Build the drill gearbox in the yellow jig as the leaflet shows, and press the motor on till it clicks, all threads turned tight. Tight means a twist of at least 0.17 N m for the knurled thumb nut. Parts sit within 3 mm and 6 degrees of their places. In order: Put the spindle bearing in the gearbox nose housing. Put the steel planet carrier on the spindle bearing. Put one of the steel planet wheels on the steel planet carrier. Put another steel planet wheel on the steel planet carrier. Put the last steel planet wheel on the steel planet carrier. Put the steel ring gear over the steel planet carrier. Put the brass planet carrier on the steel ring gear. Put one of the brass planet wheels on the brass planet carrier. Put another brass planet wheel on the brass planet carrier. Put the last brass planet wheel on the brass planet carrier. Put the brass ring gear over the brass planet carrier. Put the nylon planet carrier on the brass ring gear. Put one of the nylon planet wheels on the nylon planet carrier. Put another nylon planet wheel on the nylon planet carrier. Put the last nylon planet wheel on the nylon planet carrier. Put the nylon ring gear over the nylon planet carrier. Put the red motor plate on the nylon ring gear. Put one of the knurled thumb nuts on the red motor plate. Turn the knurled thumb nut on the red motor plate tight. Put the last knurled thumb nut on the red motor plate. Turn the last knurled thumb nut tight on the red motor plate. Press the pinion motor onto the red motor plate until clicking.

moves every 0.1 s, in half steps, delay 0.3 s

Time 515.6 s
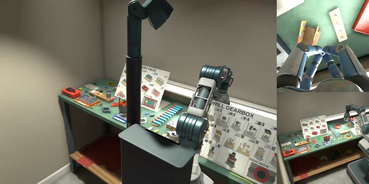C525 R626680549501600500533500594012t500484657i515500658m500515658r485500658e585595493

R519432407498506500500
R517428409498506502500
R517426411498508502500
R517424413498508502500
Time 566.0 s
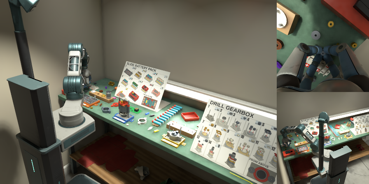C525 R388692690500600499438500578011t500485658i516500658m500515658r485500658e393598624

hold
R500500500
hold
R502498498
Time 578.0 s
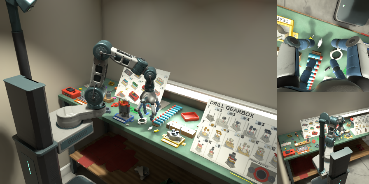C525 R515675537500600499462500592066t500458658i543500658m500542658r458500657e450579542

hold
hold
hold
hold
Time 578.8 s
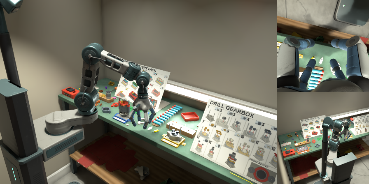C525 R506675517500600500467500594066t500458658i543500658m500542658r458500657e441579526

R489494513500508500500
R475488528500516500500
R460478542500524500500
R449472551500530500500
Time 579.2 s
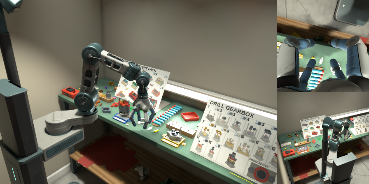C525 R506675517500600500468500595066t500458658i543500658m500542658r458500657e441579526

R439466564500536500500
R432460574500540500500
R432458577500542502500
R432458577500540502500
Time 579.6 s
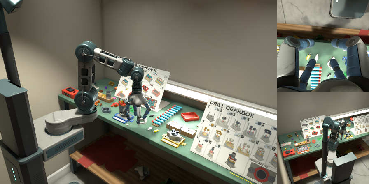C525 R497670527500600500486500599066t500458658i543500658m500542658r458500657e432577531

R434460580500540502500
R431462581502542502500
R433466584502546502500
R435470584500548502500
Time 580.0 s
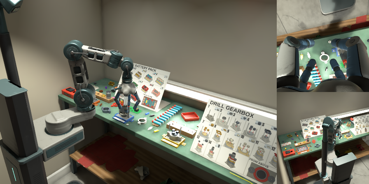C525 R482662543501600499516501599066t500458658i543500658m500542658r458500657e414578538

R435480588500550502500
R435492590500552500500
R437508588502558500500
R439524588502562500500
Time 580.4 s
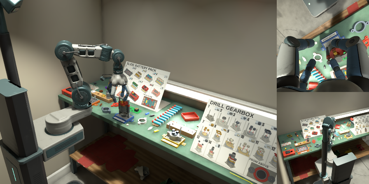C525 R468655560500600499548501588066t500458658i543500658m500542658r458500657e400579542

R445544583502562502500
R452560576502562500500
R461574564502560500500
R470578553502554500500
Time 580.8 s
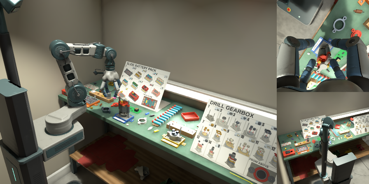C525 R455658579500600499580500561066t500458658i543500658m500542658r458500657e392579546

R480574540502544500500
R487564529502534500500
R492550519502524500500
R495536514502516500500
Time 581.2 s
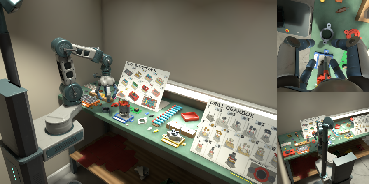C525 R447673591500600499597500524066t500458658i543500658m500542658r458500657e394578552

R497520506500508500500
R500506500500504498500
hold
hold
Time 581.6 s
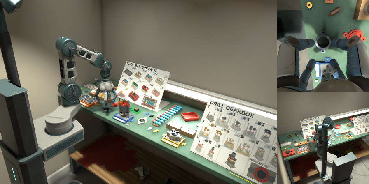C525 R445683595499600500600501508066t500458658i543500658m500542658r458500657e398577558

hold
R497516506
R493532507
R491554507
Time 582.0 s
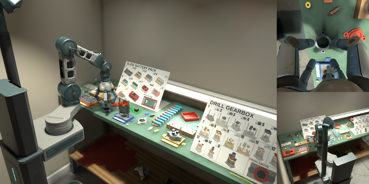C525 R445683595500600500600500507066t500458658i543500658m500542658r458500657e398577558

R493564505
R496552504
R498532502
R500516500502498500500
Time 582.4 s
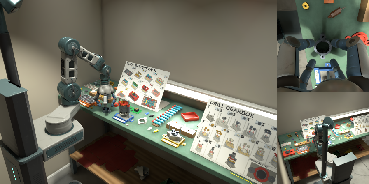C525 R444691596500600499600500507066t500458658i543500658m500542658r458500657e402578561

R502508500
R502504500
hold
hold
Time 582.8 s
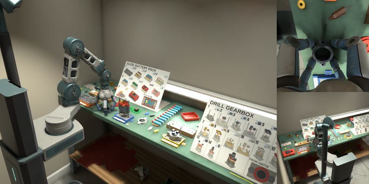C525 R444698597500600500600500508066t500458658i543500658m500542658r458500657e407579566

hold
Rt500506499i494500499m500494499r504500500
hold
Rt500506500i494500500m500494500r504500500
Rt500504500i495500500m500495500r504500500
Rt500499500i496500500m500495500r504500500
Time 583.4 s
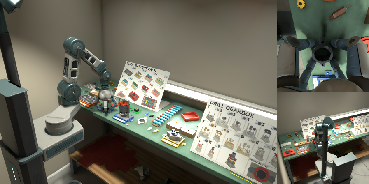C525 R444698597500600500600500508064t500459658i542500658m500541658r458500657e407579566

Ri495500500m500499500r504500500
Rt500503499i497500499m500496499r503500499
Rt500508498i491500497m500490497r509500497
Rt500512497i485500495m500484495r514500495
Ri484500494m500484494r516500495
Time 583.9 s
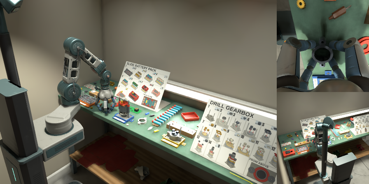C525 R444698597500600500600500508053t500463657i535500658m500535658r463500657e407579566

R500496498m500484494
R500492498
R500486500
R500480500
R500470500
R500458500
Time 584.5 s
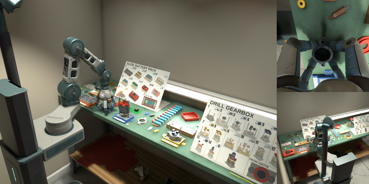C525 R444697597500600500600500508051t500465657i534500657m500534657r464500657e407579565

R500452500
R500450500
R500462500
R500480500
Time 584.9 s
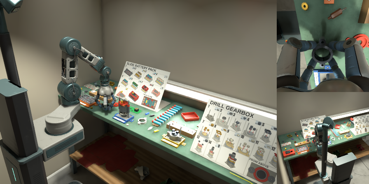C525 R444690597500600500600500508051t500465657i534500657m500534657r464500657e403578562

hold
hold
hold
R501482492
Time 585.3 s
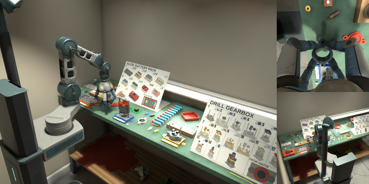C525 R444684597500600500600500508051t500465657i534500657m500534657r464500657e398577559

R502462484500498500500
R505442474500496500500
R509428467500496500500e461502472
R521418456498496500500
R532414443498494500500
